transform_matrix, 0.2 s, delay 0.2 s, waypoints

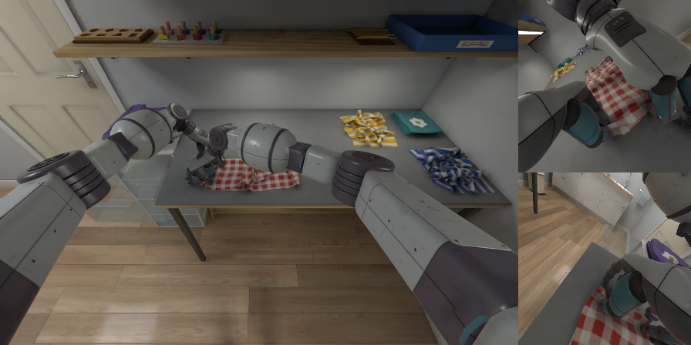R 702 225 821, 0 -4 -100, 5 100 -4, 25, tips 21 43 154, 30 114 154, 5 63 155. L 827 207 822, -1 -7 -100, 4 100 -7, 0, tips 23 -40 154, 29 -59 154, 9 -58 153. Base. Head 0 49. Camera 159 0 1495, 66 0 -75, 0 -100 0
right matrix: -0.999 0.053 -0.004 0.702 0.053 0.998 -0.038 0.225 0.002 -0.038 -0.999 0.821; gripper: 0.025; thumb: 0.021 0.043 0.154; index: 0.030 0.114 0.154; middle: 0.005 0.063 0.155
left matrix: -0.999 0.037 -0.015 0.827 0.038 0.997 -0.068 0.207 0.012 -0.069 -0.998 0.822; gripper: 0.000; thumb: 0.023 -0.040 0.154; index: 0.029 -0.059 0.154; middle: 0.009 -0.058 0.153
base: 0.000 0.000 0.000
head: -0.001 0.851

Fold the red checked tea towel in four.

right matrix: -0.999 0.053 -0.005 0.702 0.053 0.998 -0.046 0.225 0.003 -0.046 -0.999 0.826; gripper: 0.000; thumb: 0.026 0.081 0.137; index: 0.029 0.084 0.153; middle: 0.007 0.048 0.147
left matrix: -0.999 0.037 -0.019 0.827 0.039 0.997 -0.074 0.207 0.016 -0.074 -0.997 0.827; thumb: 0.026 -0.082 0.135; index: 0.028 -0.036 0.141; middle: 0.007 -0.047 0.148
base: 0.000 0.000 -0.001
head: -0.003 0.851
